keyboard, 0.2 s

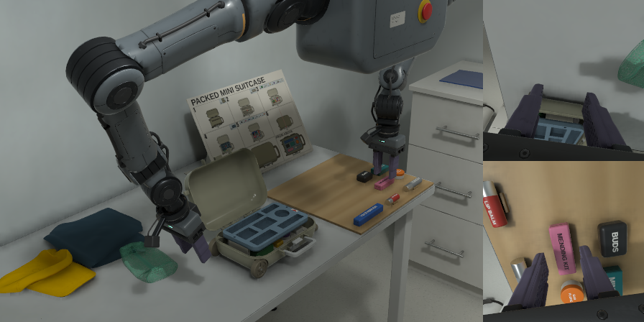R 402 822 1697, 0 100 0, -72 0 69, 41. L -130 759 1194, 26 93 27, -73 0 69, 50. Base. Camera 877, -1 41 91, 100 4 0

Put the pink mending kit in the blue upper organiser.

R> f3
